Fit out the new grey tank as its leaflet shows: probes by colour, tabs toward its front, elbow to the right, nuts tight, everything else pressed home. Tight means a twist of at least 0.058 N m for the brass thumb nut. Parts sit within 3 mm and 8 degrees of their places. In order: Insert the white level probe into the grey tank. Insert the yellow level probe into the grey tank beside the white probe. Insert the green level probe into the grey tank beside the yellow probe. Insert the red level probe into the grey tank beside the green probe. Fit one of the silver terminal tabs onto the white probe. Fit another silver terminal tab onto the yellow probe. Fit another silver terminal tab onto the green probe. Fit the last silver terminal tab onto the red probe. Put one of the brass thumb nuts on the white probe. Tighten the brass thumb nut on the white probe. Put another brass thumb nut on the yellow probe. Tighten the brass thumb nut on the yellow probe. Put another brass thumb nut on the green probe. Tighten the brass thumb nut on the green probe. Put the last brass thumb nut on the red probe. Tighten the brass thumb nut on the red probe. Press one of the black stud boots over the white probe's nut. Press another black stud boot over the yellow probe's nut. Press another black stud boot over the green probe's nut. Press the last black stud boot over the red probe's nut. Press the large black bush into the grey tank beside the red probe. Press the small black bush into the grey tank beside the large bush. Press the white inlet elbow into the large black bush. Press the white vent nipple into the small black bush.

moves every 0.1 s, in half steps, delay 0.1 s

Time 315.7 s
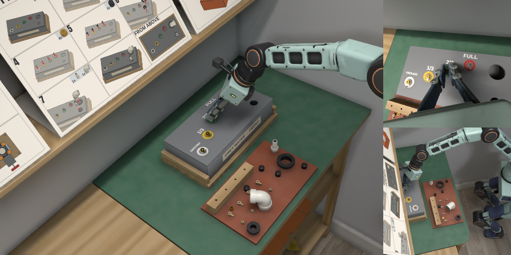C545 R491736497450584520538501593011e588651429

R500502500499590498500
R500502500500590500500
R500502500500586500500
R500500500500582500500
R500500500500570500500
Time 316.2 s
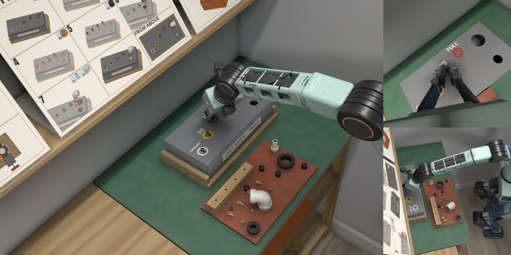C545 R491737497481585549594501535011e568653405

R500500500502548499500
R500500500500522500510
R500500500501496502506
R500500500501468502500
R499500498500442500500
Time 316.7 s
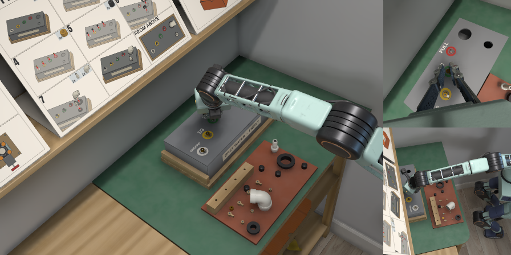C545 R491737497494585552599500512017e558663402

R503500501498428501500
R502502499498416501500
R500500500500410500500
R498498501500408500500
R497498499498410501500
